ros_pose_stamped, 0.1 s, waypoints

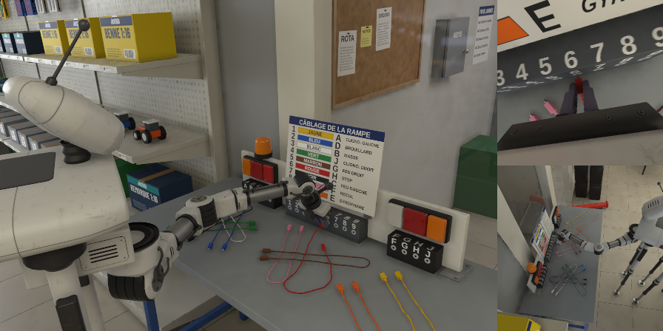R 937 313 47, 46 18 -87, 34 -94 -1, 12. Base. Camera 204 -857 800, 34 87 -35, 92 -38 -6
pose: {position: {x: 0.9372, y: 0.3130, z: 0.0471}, orientation: {x: -0.953, y: -0.165, z: -0.248, w: 0.050}}
gripper: {position: 0.0120}
base: {forward: 0.0000, left: 0.0000, turn_left: 0.000}

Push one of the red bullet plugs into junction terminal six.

pose: {position: {x: 0.9483, y: 0.3183, z: 0.0467}, orientation: {x: -0.952, y: -0.164, z: -0.252, w: 0.055}}
gripper: {position: 0.0004}
